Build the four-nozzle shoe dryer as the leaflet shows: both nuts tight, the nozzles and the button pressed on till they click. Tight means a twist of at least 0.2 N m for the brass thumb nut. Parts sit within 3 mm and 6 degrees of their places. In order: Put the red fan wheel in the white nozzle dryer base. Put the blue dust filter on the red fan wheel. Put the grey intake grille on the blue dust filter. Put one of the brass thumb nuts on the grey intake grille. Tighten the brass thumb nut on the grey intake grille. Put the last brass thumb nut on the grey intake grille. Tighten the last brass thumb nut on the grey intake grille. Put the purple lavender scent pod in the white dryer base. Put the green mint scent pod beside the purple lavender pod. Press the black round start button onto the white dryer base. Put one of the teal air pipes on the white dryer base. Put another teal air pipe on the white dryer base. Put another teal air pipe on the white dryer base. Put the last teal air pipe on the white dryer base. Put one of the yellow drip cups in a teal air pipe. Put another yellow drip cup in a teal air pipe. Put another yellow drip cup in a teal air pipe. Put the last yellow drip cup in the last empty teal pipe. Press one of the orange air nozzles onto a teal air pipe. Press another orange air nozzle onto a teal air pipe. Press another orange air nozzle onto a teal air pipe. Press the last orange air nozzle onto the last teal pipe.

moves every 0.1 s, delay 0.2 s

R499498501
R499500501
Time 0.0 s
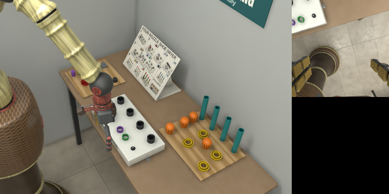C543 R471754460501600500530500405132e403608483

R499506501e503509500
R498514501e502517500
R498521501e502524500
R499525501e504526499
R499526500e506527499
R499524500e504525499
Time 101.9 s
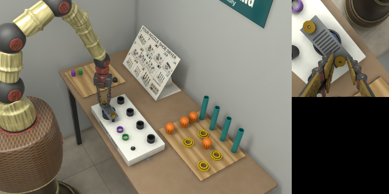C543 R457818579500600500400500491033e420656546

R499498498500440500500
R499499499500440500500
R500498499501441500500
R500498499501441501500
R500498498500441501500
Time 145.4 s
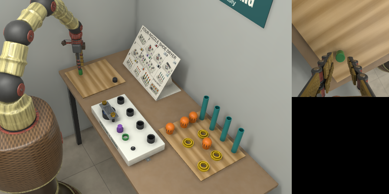C543 R409828669500600499505499400035e391686594

hold
R500502499
R500506498
R500512498
R500516499
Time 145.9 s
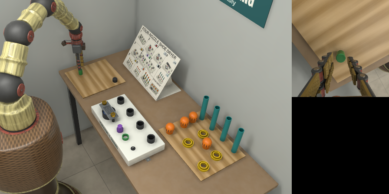C543 R410828669500600500505500400035e391686594

R499514499
R499509499500500500487
R499503498
hold
R500498499
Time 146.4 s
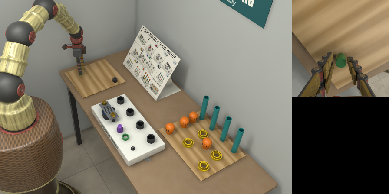C543 R410835669500600500505500400035e392691596

hold
hold
hold
R499498499500500500496
hold
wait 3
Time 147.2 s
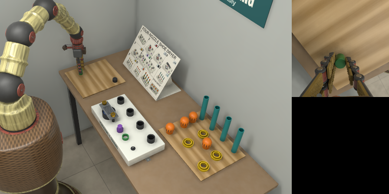C543 R410836669500600500505500400024e392692596

R499498498
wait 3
R500493498
R501488495
R507483484501501500500
R513483471500502500500
R519481460500503500500
R522480453499504500500
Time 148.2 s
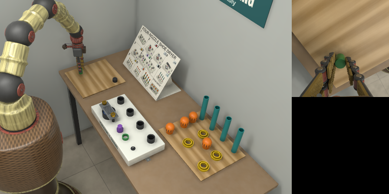C543 R412832665500600500504500400024e393685592

R524479450499505500500
R524480450499505500500
R524481450499505500500
R524482450499505500500
R524482449499505500500
